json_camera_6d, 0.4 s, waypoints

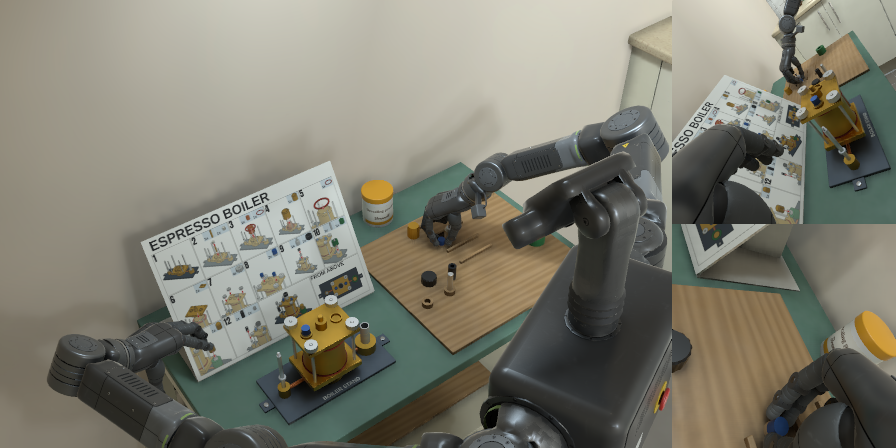R 237 34 1827, 6 74 66, -96 -14 24, 10, tips 15 34 125, 24 58 126, 6 60 126, -10 40 66, -21 39 60. L -256 245 1364, 24 57 79, -60 73 -34, 96, tips 15 12 123, 21 -106 124, 4 -106 125, -13 -107 122, -28 -104 102. Base. Camera 1281, -6 -75 -66
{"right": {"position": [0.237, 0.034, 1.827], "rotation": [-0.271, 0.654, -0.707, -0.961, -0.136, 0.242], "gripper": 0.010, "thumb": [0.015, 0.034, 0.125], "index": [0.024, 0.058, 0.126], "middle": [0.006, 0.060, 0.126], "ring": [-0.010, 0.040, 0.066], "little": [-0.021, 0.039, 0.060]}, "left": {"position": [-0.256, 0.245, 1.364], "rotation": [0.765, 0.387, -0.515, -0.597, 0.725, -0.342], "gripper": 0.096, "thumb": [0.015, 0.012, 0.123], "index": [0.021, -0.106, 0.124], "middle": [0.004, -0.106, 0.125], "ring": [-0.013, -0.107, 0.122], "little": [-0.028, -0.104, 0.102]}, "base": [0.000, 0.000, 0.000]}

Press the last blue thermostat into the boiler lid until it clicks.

{"right": {"position": [0.237, 0.031, 1.826], "rotation": [-0.271, 0.654, -0.707, -0.961, -0.136, 0.242], "gripper": 0.000, "thumb": [0.016, 0.040, 0.123], "index": [0.024, 0.055, 0.125], "middle": [0.006, 0.057, 0.124], "ring": [-0.010, 0.040, 0.063], "little": [-0.021, 0.039, 0.058]}, "left": {"position": [-0.256, 0.246, 1.364], "rotation": [0.765, 0.387, -0.515, -0.597, 0.726, -0.342], "gripper": 0.096, "thumb": [0.015, 0.012, 0.123], "index": [0.021, -0.106, 0.124], "middle": [0.004, -0.106, 0.125], "ring": [-0.013, -0.107, 0.122], "little": [-0.028, -0.104, 0.102]}, "base": [0.000, 0.000, 0.000]}
